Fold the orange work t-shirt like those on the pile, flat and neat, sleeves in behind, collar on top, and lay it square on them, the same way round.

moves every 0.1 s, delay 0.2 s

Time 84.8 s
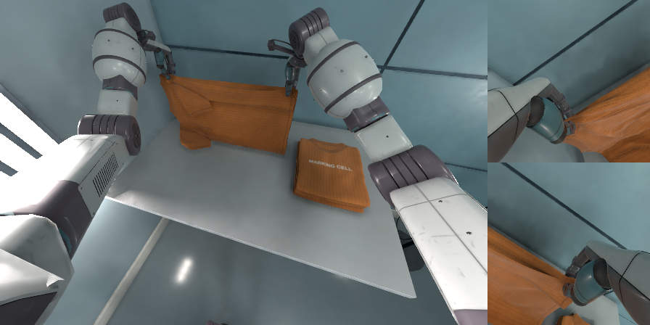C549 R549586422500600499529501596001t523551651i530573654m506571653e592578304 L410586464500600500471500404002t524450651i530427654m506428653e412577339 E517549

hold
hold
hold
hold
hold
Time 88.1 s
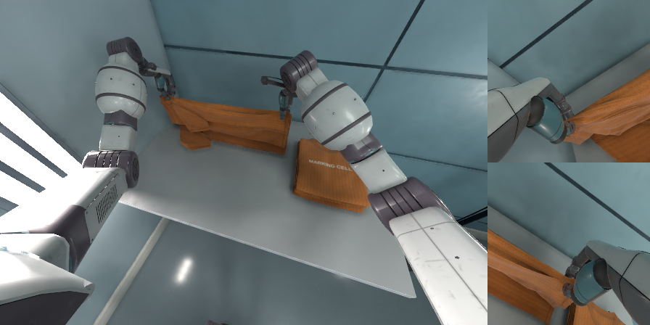C549 R544608409500600500529500596001t523551651i530573654m506571653e597596293 L406608451500600500471501404002t524450651i530427654m506428653e404602324 E517549

R496517484 L495516484
R496517484 L495516484
R496516484 L495516484
R495516484 L495516484
R495516484 L495516484
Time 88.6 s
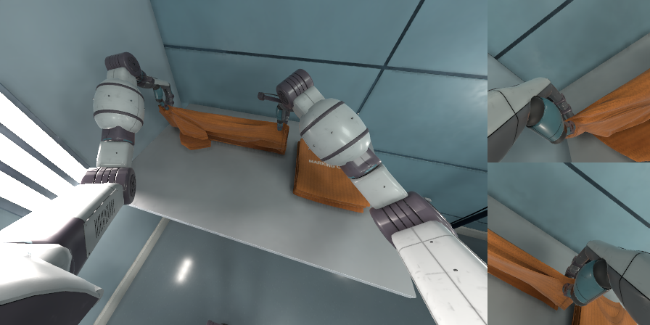C549 R542617400500600500529500596001t523551651i530573654m506571653e600603287 L404617443500600500471501404002t524450651i530427654m506428653e401611316 E517549

R495516484 L495516484
R495515484 L495515484e498515485
R495515483 L495515484
R495515483e505509489 L495515484
R495515483 L495515483
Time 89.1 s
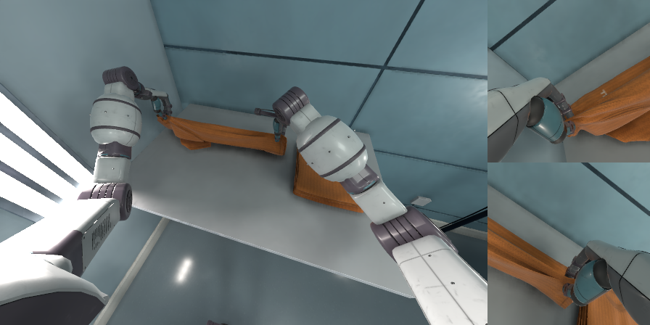C549 R539625391500600501529499596001t523551651i530573654m506571653e601610281 L401625434501600500471501404002t524450651i530427654m506428653e399619307 E517549

R495514484 L495515483
R495516483 L494515483
R495515483 L494514483
R495514482 L495514483
R495514482 L495514483
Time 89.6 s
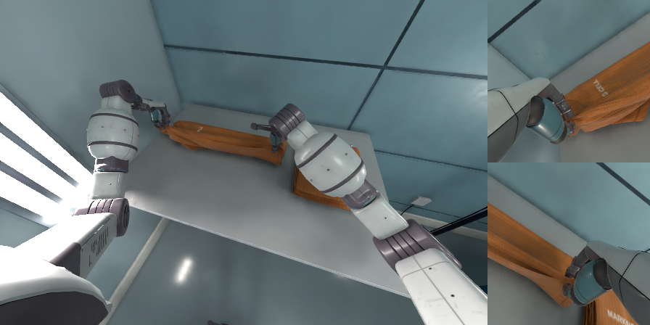C549 R537634382500600500529499596001t523551651i530573654m506571653e603616275 L398634425500600500471500404002t524450651i530427654m506428653e396626297 E517549

R495514482 L495514482
R495514482e504507489 L494513482
R495513482 L495513482
R494513483 L495513483
R495512484 L495513483
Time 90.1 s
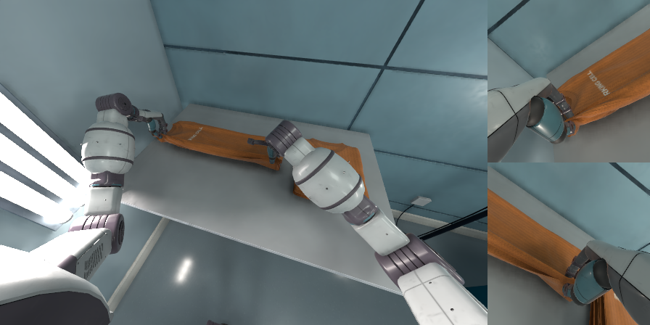C549 R534641373500600501529499596001t523551651i530573654m506571653e605621268 L395641415500600500471501404002t524450651i530427654m506428653e394632287 E517549

R496510485 L495510485
R496510486 L495509486500500501500
R496508488 L496508488
R496507489 L497507489e501506490
R497506491 L497506491
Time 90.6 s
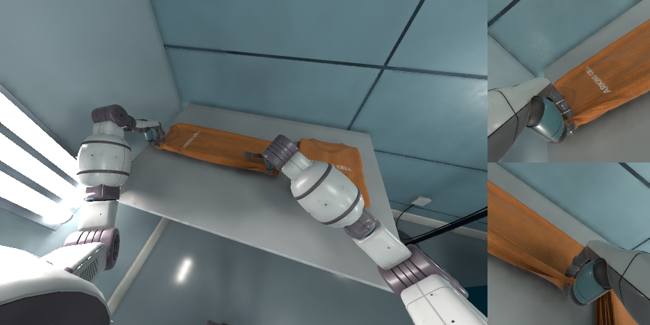C549 R531647365500600501529499596001t523551651i530573654m506571653e605625263 L393647407500600501471500404002t524450651i530427654m506428653e392636279 E517549

R498505492 L498505493
R499503494 L498504495
R499503496 L499503496
R499502498 L499501497
hold
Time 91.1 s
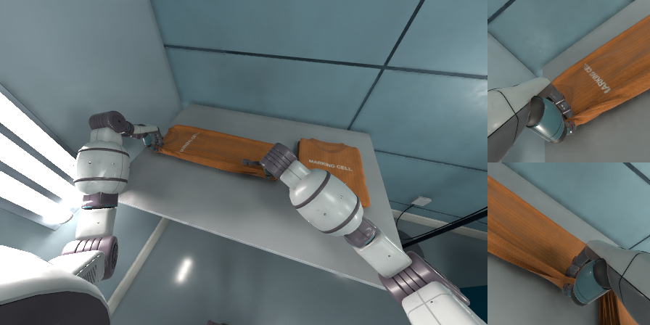C549 R530649360500600500529500596001t523551651i530573654m506571653e605626260 L392650403500600500471500404002t524450651i530427654m506428653e393638275 E517549

L500500500
hold
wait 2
R500500499
Rt500508497i500491497m501498499 L499500499t499491497i500508498m500503499
R499500498t499497500i500498499m500502500 L499500498t498502500i500501499m500499500
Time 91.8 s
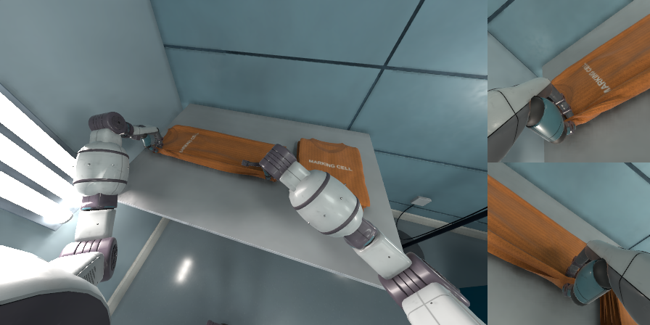C549 R530650360500600500529500596001t523551651i530573654m506571653e605627260 L392650402500600500471500404002t524450651i530427654m506428653e393638275 E517549

R499500498t498491502i500502500m500503501e502498501 L499500498t498509502i500498501m500497501
R499500497t498486502i500506500m500507501 L499500497t498513502i500494501m500494501
R499499496t499489502i500505501m500504501 L499500496t498510502i500496501m500497501
R498500494t500492501i500506501m500505501 L499500494499501499500t499507500i500495500m500496500
R497499494t500498500i500502500m500501500 L498500493t500501500i500499500m500499500
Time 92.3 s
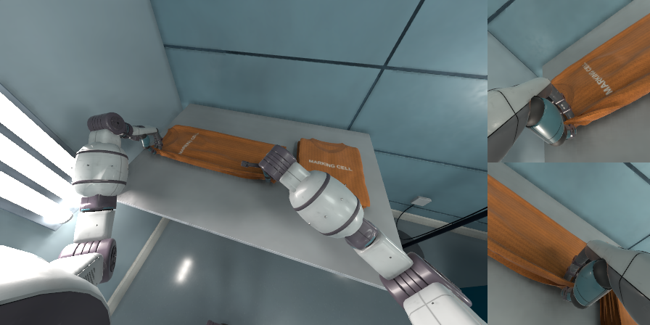C549 R529650358500600500529500596018t521539653i530577654m506577654e606626260 L391650401500600500471500404018t521461653i530423655m505423655e392638273 E517549

R497499493t500497500i500504500m500505500 L498500493500500500500t500503500i500497500m500496500
R497499492t500499500i500501500m500501500 L498500493t500501500i500499500m500499500
R498500491t500496500i500504500m500504500 L498499492t500504500i500496500m500496500
R498499491t500498500i500501500m500501500 L497498490t500501500i500499500m500499500
R497498491t500495500i500505500m500505500 L497498490t500504500i500496500m500496500
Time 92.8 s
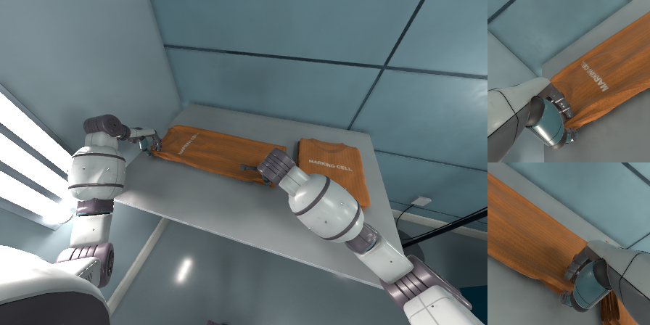C549 R528649354500600500529500596026t521535653i530581654m506581654e606627258 L390650397500600500471500404025t521465653i530419655m505419655e391639270 E517549

R497498490t500499500i500501500m500502500 L497498490t500501500i500499500m500499500
R497498489t500496500i500504500m500504500 L497498489t500504500i500496500m500496500
R496497488t500499500i500501500m500501500 L497497488t501501500i500499500m500499500
R496496487t500495500i500504500m500504500e502499498 L496496488t501504500i500496500m500496500
R496495487t500499500i500501500m500501500 L495495487t500501500i500499500m500499500
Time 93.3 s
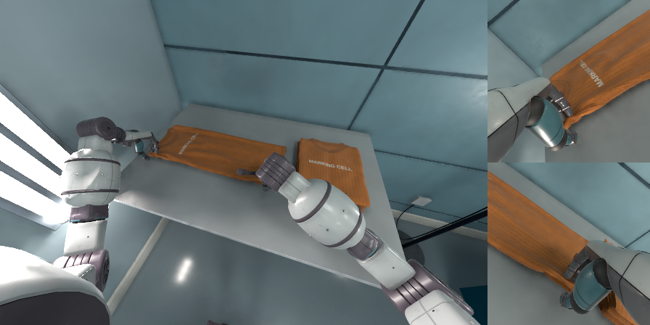C549 R526648349500600501529499596035t521530653i530586654m506586655e606629256 L388648391500600500471500404033t521469653i530415655m505415655e389640265 E517549

R497493489t500496500i500504500m500504500 L496494488t500504500i500496500m500496500
R497493490t500499500i500501500m500501500 L497493490t500501500i500499500m500499500e499501496
R497489492t500495500i500504500m500504500 L498489492t500504500i500496500m500496500e499500500
R498486494t501499500i500501500m500501500 L498486494t500501500i500499500m501500500
R498483495t501496500i500504500m500504500 L498483495t500504500i500496500m500497500
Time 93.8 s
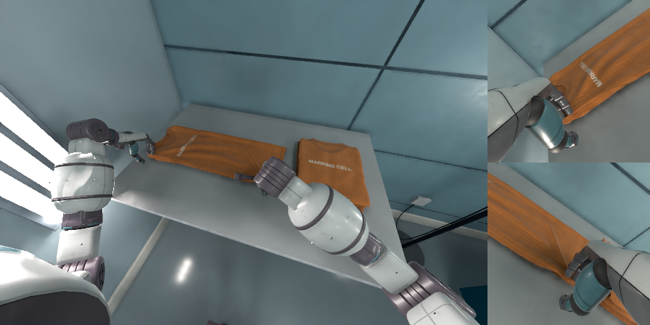C549 R524644343500600501529499596042t521527653i530589655m506590655e606629255 L387644385500600500471500404040t521472653i530412655m505411655e388641262 E517549

R498483496t500499500i500501500m500501500 L499482496t500501500i500499500m500500499
R499484497t500495500i500504500m500504500 L499484497t500505500i500496500m500496499
R500486498t500493500i500507500m500506500 L499486498t500507500i500494500m500493500
R500489499t500490500i500510500m500510500 L500488499t500510500i500491500m500490500
R500492500t500491500i500509500m500509500e501495506 L500491500t500511500i500490500m500490500
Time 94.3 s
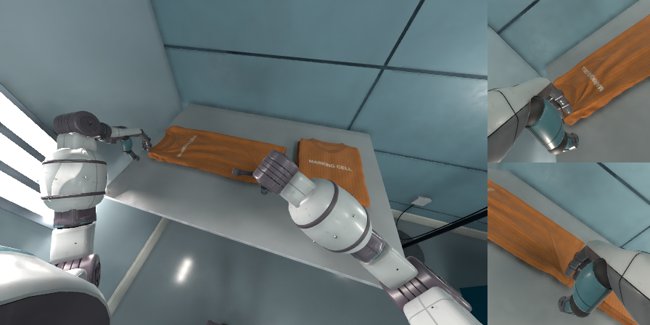C549 R524636341500600501529499596053t521521653i530595655m506595655e605627258 L386636383500600500471500404051t521477653i530406655m506406654e386638263 E517549

R500495500 Lm500493500
hold
hold
hold
R500499500 L500499500
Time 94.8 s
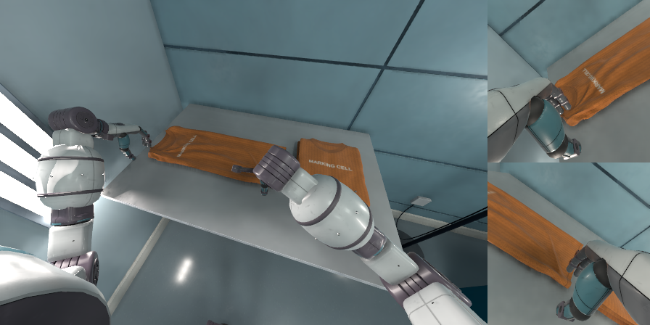C549 R524633341500600500529500596070t521513653i530603655m506604655e606626260 L386634383500600500471500404071t521488653i530397655m506396654e385638264 E517549

R500494501e490505494 L500493501e492491497
R500485502e479506488 L501484502501500500500e482477493
R499476501501499500500e474500485 L500476501e478467491
R500471501e474495486 L500472500e478463492
R500471501501500499500e475491488 L500470500501500499500e481463494
R500474501e479487488 L501473501e486466494
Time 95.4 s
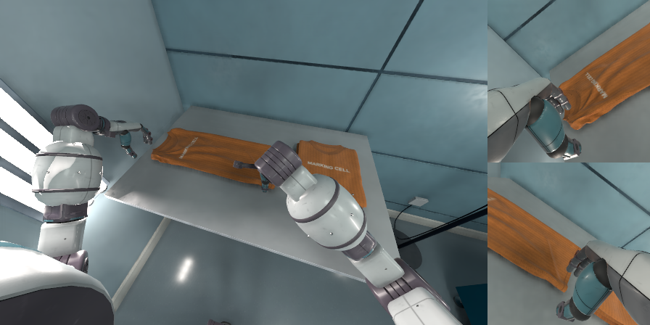C549 R525631345500600501528499596071t521513653i530603655m506604655e597635258 L387632387500600501471501404071t521488653i530396655m506396654e377633265 E517549

R500477500e483484487 L500477500e490468494
R500478500e484483486 L500479500e491469494
R500480499e484483485 L500480500e491469493
R499482499e481485483 L500482499e489468493
R499488499e479487479 L499488498e489469491
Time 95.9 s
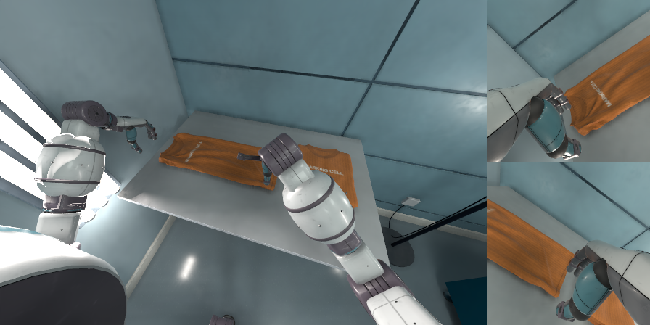C549 R527633353500600501529499596071t521513653i530603655m506604655e589641260 L390633396501600501471502404071t521488653i530396655m506396654e373630270 E517549

R499498498499500500500e479493477 L499498497498500500500e490475490
R499505497e483502484 L499505498e492486493
R500507498e491506493 L500506499
Re497504500 L501502500
hold
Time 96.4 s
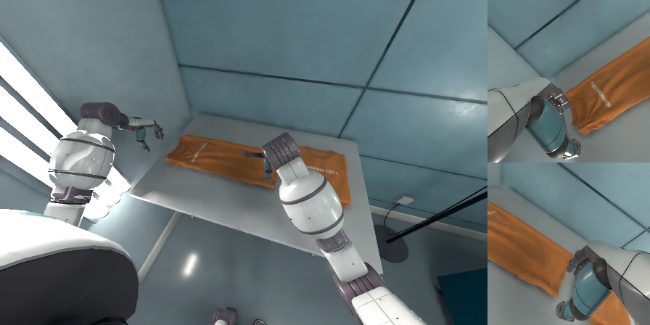C549 R529641359500600499528501596071t521513653i530603655m506604655e582647258 L392641401500600499471499404071t521488653i530396655m506396654e371628274 E517549

hold
hold
L502499501500501500500 B501499502
L504499502 B502499504
L506499503500501500500 B504498506
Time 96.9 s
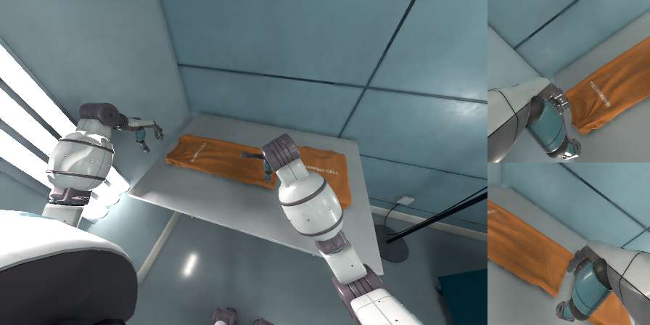C549 R529639359500600500528500596071t521513653i530603655m506604655e582647258 L392639402501600500470500404071t521488653i530396655m506396654e371628274 E517549

L507500503500502500500 B505497508
L509500503500502500500 B506496511
L511499504500503500500 B507496513
L512499504500503500500 B508495515
L513499505500503500500 B509495516
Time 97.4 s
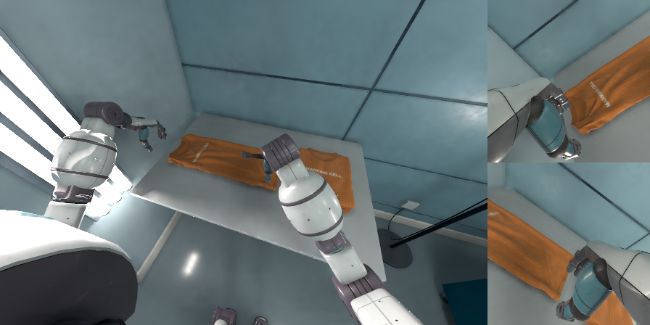C549 R529639359500600500529500596071t521513653i530603655m506604655e582647258 L396639403500600499467500406071t521488653i530396655m506396654e372627276 E517549

L515500505500503500500 B509494518
L516500506500504500500 B510494519
L517500505500504500500 B511493521
L518499505501504500500 B512493522
L519500505500505500500 B513493523
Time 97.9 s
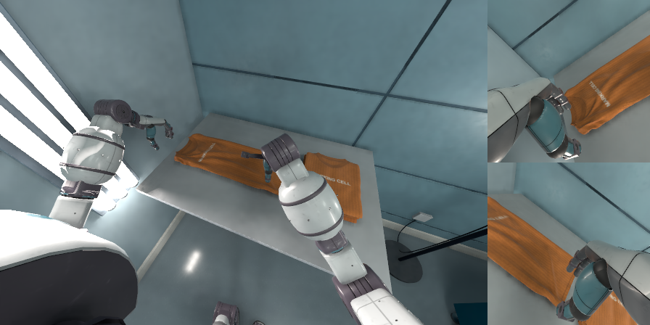C549 R529639359500600500529500596071t521513653i530603655m506604655e582647258 L404639406500600499461499408071t521488653i530396655m506396654e374627280 E517549

L520500505500505500500 B513492523
L520500505500505499500 B513492523
L521500504500505499500 B513492524
R500499500 L520499504500505500500 B513492524
L520500503500505500500 B513492524
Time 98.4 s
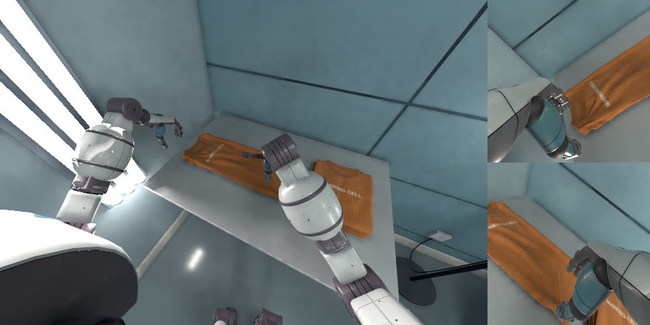C549 R529639359500600500529500596071t521513653i530603655m506604655e582647258 L415639408500600500453500412071t521488653i530396655m506396654e377627285 E517549

L520500503500504500500 B513493524
L519499503500504500500 B513493523
L518500502500504499500e510503507 B512493522
L518500502500504499500 B511493521
L517500501500504500500 B511494520
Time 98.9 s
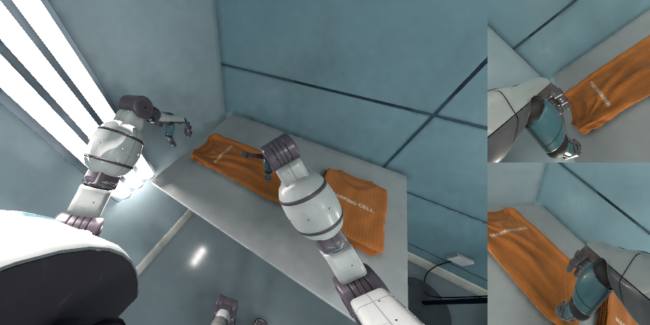C549 R529639359500600500529500596071t521513653i530603655m506604655e582647257 L427639410500600500445500416071t521488653i530396655m506396654e381628290 E517549

L515500500500504500500 B510494518
L514500501500504500500 B509494517
L513500501500503500500 B508495515
L511499500500502500500 B507496513
L509500499500502500500 B506496511
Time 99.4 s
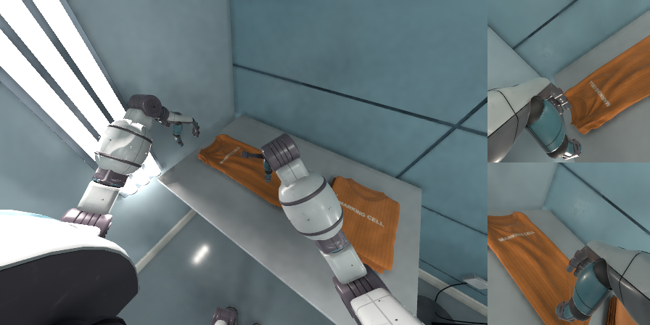C549 R529639359500600500529500596071t521513653i530603655m506604655e582647258 L434639410500600500440500420071t521488653i530396655m506396654e384628293 E517549

L507500500500502500500 B505497509
L506499500 B504498507
L504499500500501499500 B503498505
L502500500
hold
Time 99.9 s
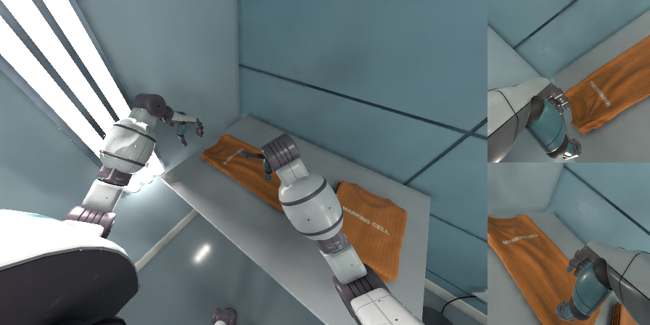C549 R529639359500600500529500596071t521513653i530603655m506604655e582647258 L437639410500600500438500422071t521488653i530396655m506396654e385628294 E517549

hold
hold
hold
hold
R502500503500499500500t500499500i500501500e507496502 L502500499500499500500i500499500
R504501506500497500500e513493505 L505501497500498500500
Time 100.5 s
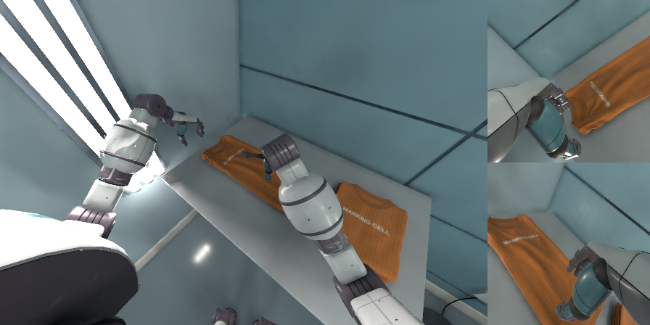C549 R529639359500600500529500596071t521513653i530603655m506604655e582647258 L438639411500600500437500422071t521488653i530396655m506396654e386628294 E517549

R506501510500496500500t500499500m500501500e513493505 L508501495500496500500t500501500m500499500
R508503512500495500500t500499500 L510503494500495500500i500499500
R509502516500493501500t500499500i500501500m500502500 L512502493500494500500
R509503518500491501500t500499500 L515504491500493500500t500501500i500498500m500498500
R511504522500490500500t500498500i500502500m500502500 L518504490500492500500t500502500
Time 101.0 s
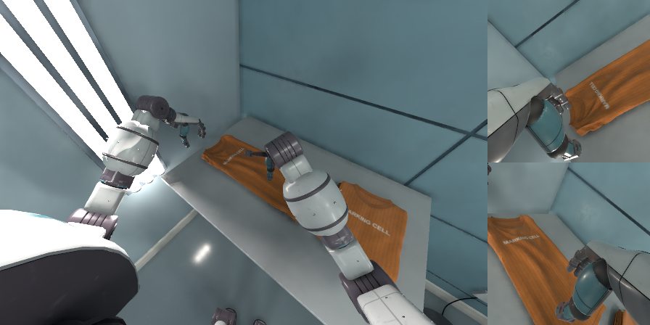C549 R532640364501600500522500598072t521511653i530604655m506604655e588643261 L441640408501600500443500418073t521489653i530395655m506395654e387631292 E517549

R512504524501489500500 L520505489500490501500
R513505526501489501500t500498500i500502500m500502500 L521505488500489501500i500499500m500499500
R513506526501488501500 L523506487500488500500t500502500i500498500m500498500
R511506526501488501500t500498500i500502500m500502500 L523507487501488500500
R510508525500488500500 L522508488500488500500
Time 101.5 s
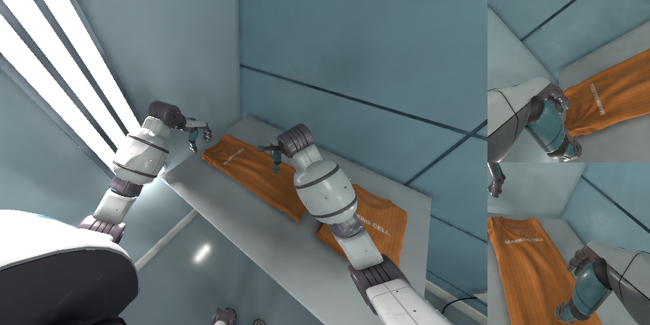C549 R539643378500600500500500600077t521509653i530607655m505607655e594638265 L453643402500600500461500408077t521491653i530393655m506393654e394637288 E517549

R509508525500488500500t500498500i500502500m500502500 L521507488500488500500t500502500i500499500m500498500
R508508524501488501500 L522508488500487501500i500498500
R508508522501489501500t500498500i500502500m500502500 L522509488500487501500t500502500m500498500
R507509520501489501500 L522508489500487500500
R505508519501489500500t500498500i500502500 L522509489500487500500t501502500i500498500m500498500
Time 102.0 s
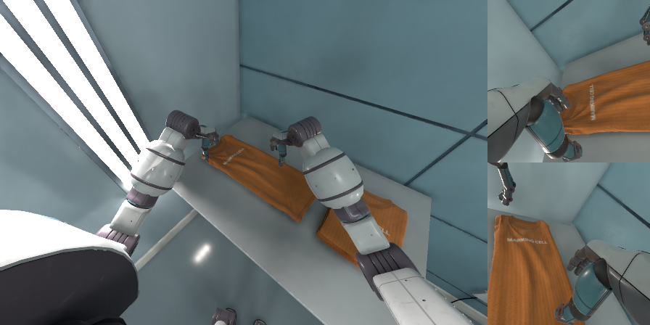C549 R543647390500600499479501598081t521507653i530609655m505609655e598632271 L464647396500600500481500402081t521493653i530391655m506391654e405645284 E517549

R503509518501489500500m500501500 L522510488500487501500
R502509517501489501500t500498500i500502500m500502500 L521509489500487501500t500502500m500498500
R502510515500490501500 L521509490500486500500t500502500i500498500
R501510514500490500500t500498500 L521510490500486500500
R500510514501490500500i500501500m500501500 L521511490500486501500t500502500m500499500
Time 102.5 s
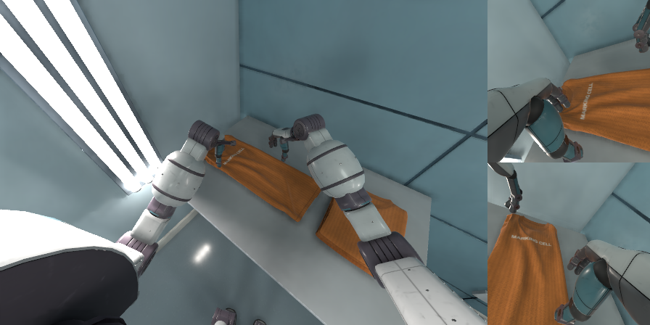C549 R545652400500600499458500591086t521505653i530612655m505612655e598628277 L476652389501600500509500400086t521495653i530389655m506388654e418651280 E517549

R498511515501490500500 L521512491500486501500
R497511515500490500500t500498500i500502500m500502500 L521512492500485501500i500499500m500498500
R496511515500490500500 L522513492500485500500t500501500m500499500
R496513514500490500500 L522514493500485500500t500501500m500499500e523503500
R495514514501491501500 L521514493500485501500t500501500m500499500e522502502
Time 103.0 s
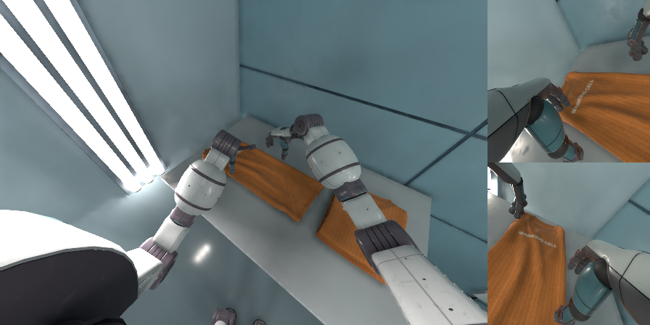C549 R544657407500600499443501582089t521503653i530613655m505613655e595623284 L486657385500600500533500406089t521497653i530387655m506387654e435656277 E517549

R493514514501491500500t500499500i499501500m500501500 L520513494500485501500t500501500i499499500e527502500
R493513512500491500500 L521514494499485500500t500501500e531502497
R492511511500492500500t500499500i500501500 L520513495500485500500t500501500i500498500m500499500e530501498
R493512510501493500500 L517512495500487501500
R493512508501494500500 L515512495500489501500
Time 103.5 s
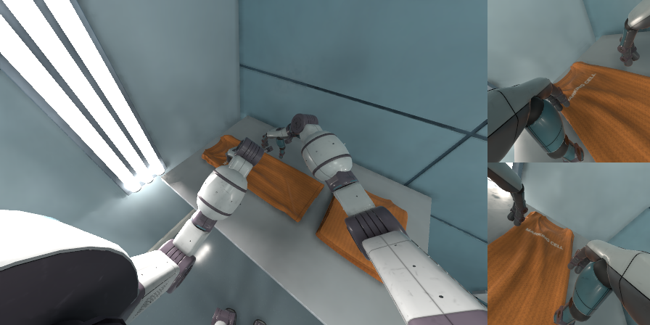C549 R541665415500600499429500571092t521502653i530614655m505614655e589618292 L498665382501600500558500419092t521498653i530386655m506386654e449657276 E517549

R494508506500495500500 L512509497500490500500
R494506504500496500500t500499500i500501500m500501500 L510507498500492500500t500501500m500499500
R495506503500497500500 L508506498500494500500
R498504503 L505504499500496500500
R499502502 L503502499500498500500
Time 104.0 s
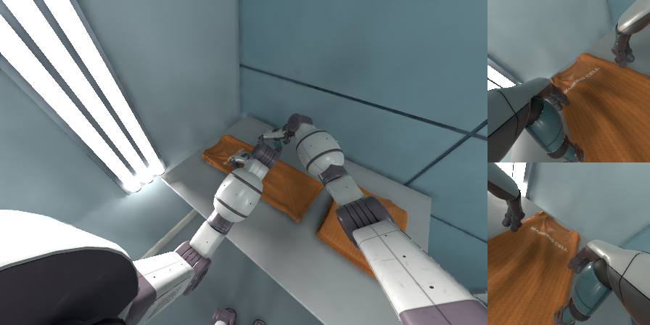C549 R537670418500600500423500563094t521501653i530615655m505615655e583616296 L505670380500600500573500431094t521499653i530385655m505385654e459657275 E517549

hold
L500500500
hold
L499501500
R500503499 L499503500
R499506499501499500500 L500506500
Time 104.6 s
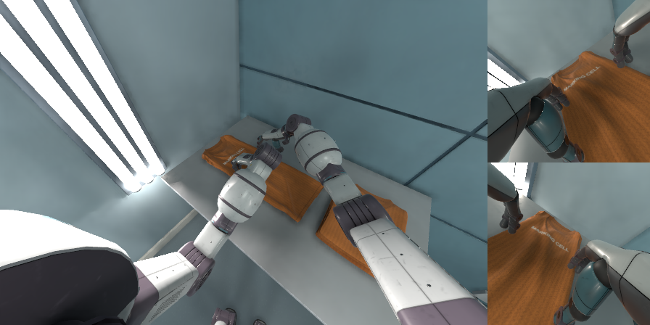C549 R537671419500600500422500563094t521501653i530615655m505615655e583616296 L506671380500600500575500433094t521500653i530385655m505385654e460657275 E517549

R499510499 L500510500
R499512499 L500512500
R499513499 L499514500
R498513498 L499514500
R498513498 L499513499
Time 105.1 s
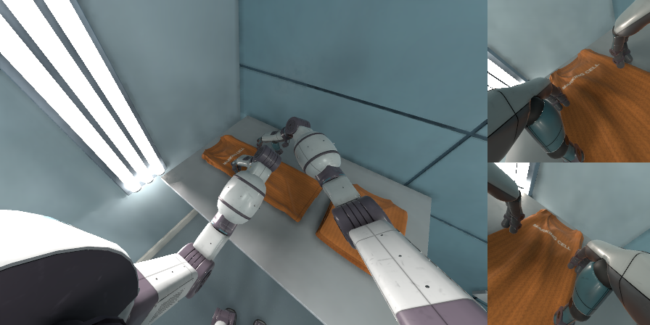C549 R536676418500600500422500562094t521501653i530615655m505615655e582617295 L505676379500600500575500433094t521500653i530385655m505385654e459658273 E517549

R499513498 L500512499
R500511499 L500511500500499500500
R500508499 L500508500
R500504500 L500504500
hold
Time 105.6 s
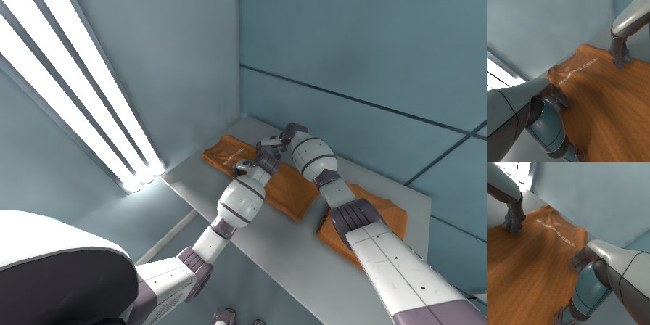C549 R536682417500600500422500562094t521501653i530615655m505615655e580619295 L505682379500600500575500434094t521500653i530385655m505385654e459658271 E517549

hold
R500500500
R500502500 L500502500
R500503500 L500503500
R500504500 L500504500
R500504500 L500504500
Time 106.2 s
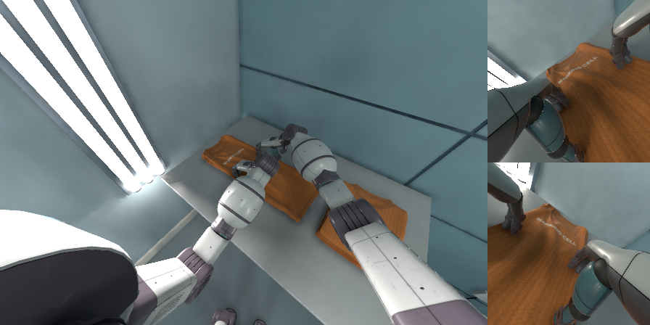C549 R536683417500600500422500562094t521501653i530615655m505615655e580619294 L505683379500600500575500434094t521500653i530385655m505385654e459658270 E517549

R500504500 L500504500
R500504500
R500504500t501500500m501500500 L500504500
Lm501500501
Li500500499
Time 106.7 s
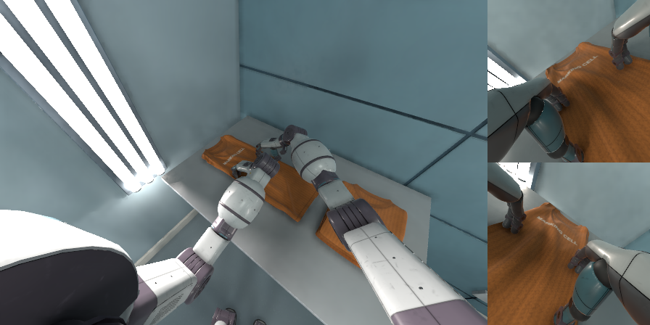C549 R536684418500600501422499562095t521500653i530615655m506615654e579619295 L505684380500600500575501434095t521500653i530385655m506384654e459658271 E517549

hold
Li499500499
hold
Rt501502500i500499500m500498500 Lt500498500i500502500m500502500
R500504501t501505500i500498500 L500503501t500496500i500506501m500501500
Rt501513501i500492501m500495500 Lt500488501i500511501m500504500
R500503500t501522501i499487501m500492500 Lt501481501i500515501m500507500
Rt501523500i499486500m500492500 Lt501480500i500514500m500508500
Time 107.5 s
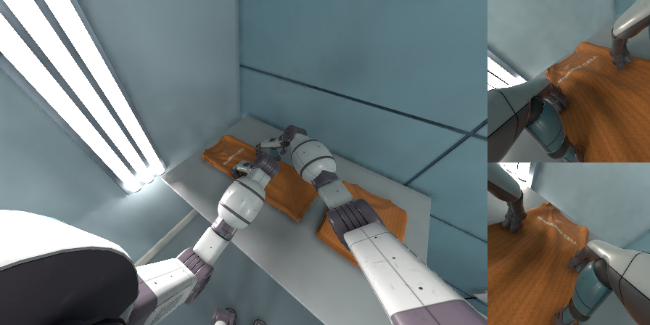C549 R535684418500600501422500562093t521501653i530614655m506614654e579619295 L505684380500600500575501434092t521498653i530387654m506385654e459658271 E517549

Rt501518499i500489499m500493500 Li500511500m500507500
R500504501t501509499m500495500 L499504501t501492499i500506500m500504500
Rt501500500i500499500m500498500 Lt500500499i500501500m500501500
Rt500490500i500505500m500502500 L499503501t500508500i500494500m500498500
R500504501t500485500i500508500m500505500 Lt500512500i500490500m500496500
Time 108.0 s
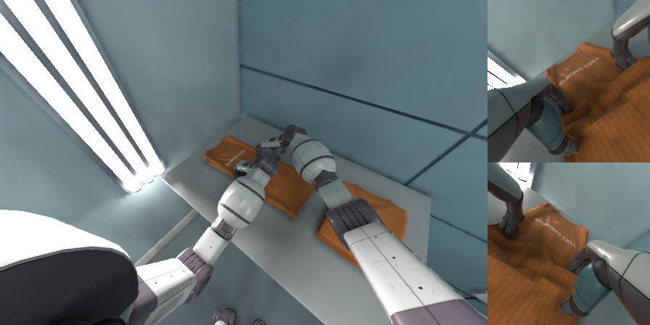C549 R535684418500600500422500562059t522522653i530600655m506604654e579619295 L505683380500600500575500434061t522480653i530401655m506395654e459658271 E517549

Rt500485500i500509500 Lt500512501i500490500
Rt500487500i500507500m500504501 Lt500510500i500492500m500497501
Rt500491500i500505500m500503501 Lt500507500i501495500m500498501
Lt500505499
Rt500501500i500500499m500499500 L500504500t500500499i500499500m500501500
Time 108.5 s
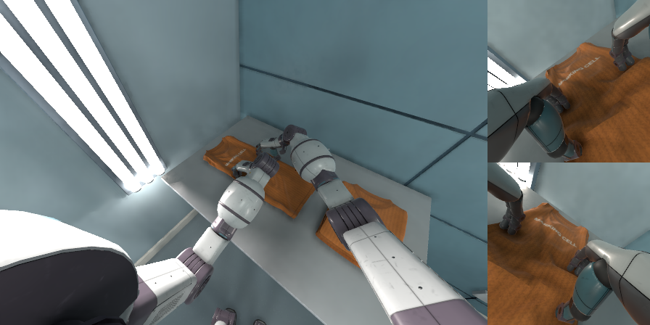C549 R535684418500600501422500562082t521507653i530609655m506609654e579619295 L505683380500600500575500434081t521493654i530391655m506391654e459658271 E517549

Rt500505500i500498500 Lt500499500i500499500m499500500
R500504500t501514500i500493500m500496500 Lt501490501i500505500m500504500
Rt501522500i500487501m500493500 Lt501481500i500511500m500507499
R500505500t501524499i500486500m500491500 L499504501t501476499i500515500m500509499
Rt501519498i500487499m500491499 Lt501479498i500514499m500509499
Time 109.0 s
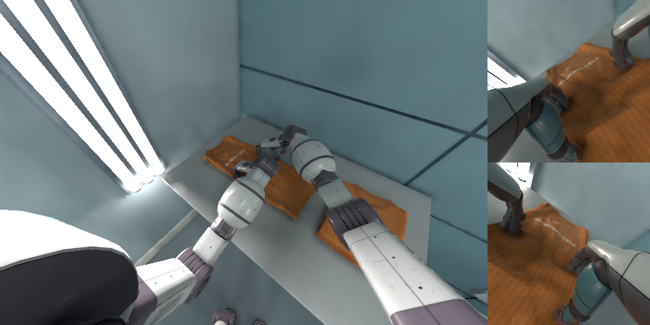C549 R535684418500600501422500562071t521514653i530604655m506606654e579619295 L505683380500600500575500434074t521489653i530394655m506394654e459658271 E517549

Rt501511498m500493499 Lt501486498i500511499m500509500
R499505501t500501500i500498500m500497500 Lt500494499i500508499m500508500
Rt500490501i500505500m500503501 L500504500t500500501m500506501
R500504500t499484501i500509500m500506501 Lm500504501
Rt499483501i500509500 L500504500t500503501m500503501
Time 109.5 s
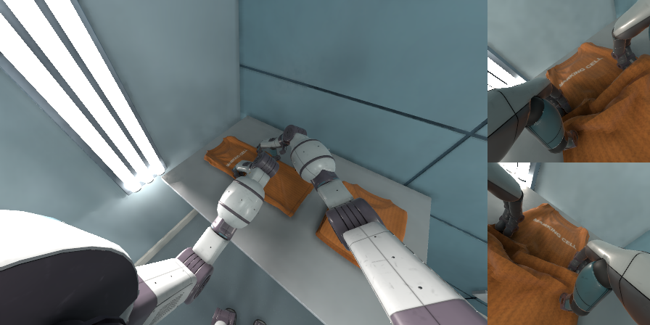C549 R535684418500600501422500562045t522530652i530593654m506597653e579619295 L505684380500600500575500434041t522469652i530408654m506407653e459658271 E517549

Rt499485501i500507501m500505501 Lm500503500
Rt500489501 Lm500503500
Rt500492501
Rt501500500i500499500m500499500 Lt499503500m500501500
Rt501504500m500499500 Lt499505501i500498501m500497501
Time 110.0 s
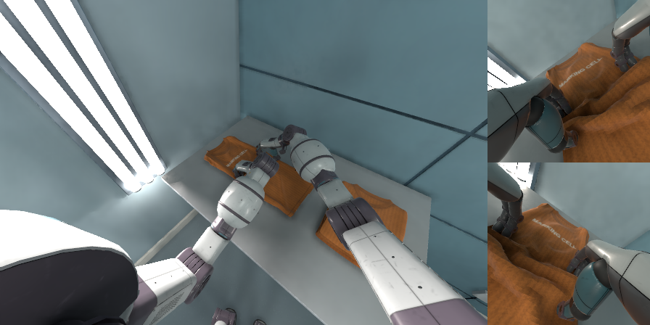C549 R535684418500600501422500562071t521511653i530604655m506603654e579619296 L505684380500600500575500434040t522470652i530409654m506411654e459658271 E517549

Rt501513499i500494499m500497499 Lt499510501i500494501m500492501
R500504500t501521498i500490499m500494499 L500504500t500513501i500491501m500489501
Rt502524497i500487499m500492499 Lt500512500i500491500m500490500
Ri500489499m500492500 Lt500510500i500493500m500492500
Rt501507499m500493500 Lt500507500i500495500m500494500
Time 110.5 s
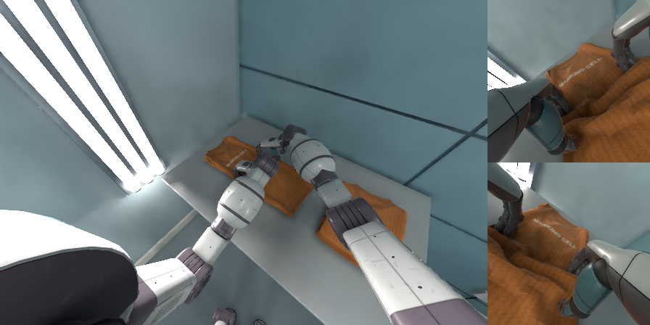C549 R535684418500600501422500562043t522531651i530593654m506596653e579619295 L505683380500600500575500434060t521482653i530401655m506401654e459658271 E517549

R500504500t499500501m500495500 Lt500506500
R500504500t499497502i500499501m500497501
R500504500t499496502m500498501 Lm500499500
R500505500500500500500m500498501 Lt501499500m500499500
Ri500499500m500497500 Lt501491500i500504500m500502500
Lt501483499i500509499m500504499
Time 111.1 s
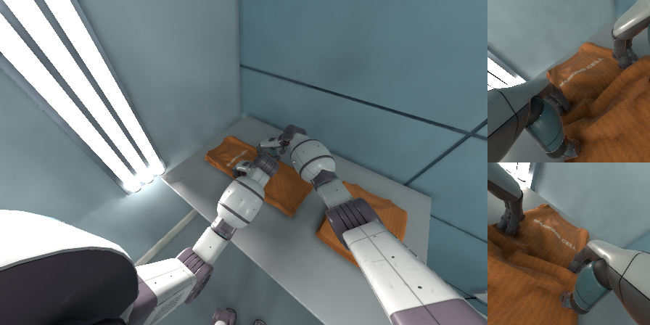C549 R535684418500600501422499562036t522533652i530588654m506589654e578619295 L505684380500600500575500434068t521487653i530398655m506398654e459658271 E517549

Lt501477498i500514499m500507500
L500505500t501480497i500513498m500508499
Rt500495500i500502500m500502500 Lt501490499i500509499m500507500
Rt499489501i500507501m500507501 L500504500t500498500i500505500m500505500
R501505500t499486501i500510501m500510501 L500504501t500503502i500502501
